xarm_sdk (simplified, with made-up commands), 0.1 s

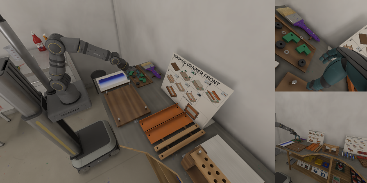R 525 -136 117, 0 0 -100, 97 -24 0, 63, tips 13 1 105, 18 77 105, 3 77 105. Base. Camera 214 -812 703, 32 63 -71, 87 -49 -5
arm.set_servo_cartesian([524.9, -135.8, 117.2, 179.8, 0.1, 76.3])
arm.set_gripper_position(664)
arm.move_thumb(12.5, 1.4, 104.7)
arm.move_index(17.8, 76.7, 105.3)
arm.move_middle(3.4, 77.3, 105.3)
base.move(0.0, 0.0, 0.0)

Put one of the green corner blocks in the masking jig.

arm.set_servo_cartesian([525.4, -136.1, 116.9, 179.9, 0.1, 76.3])
arm.move_thumb(12.7, 1.9, 104.3)
arm.move_index(17.7, 76.9, 105.2)
arm.move_middle(3.4, 77.7, 105.3)
base.move(12.2, 17.9, -1.4)
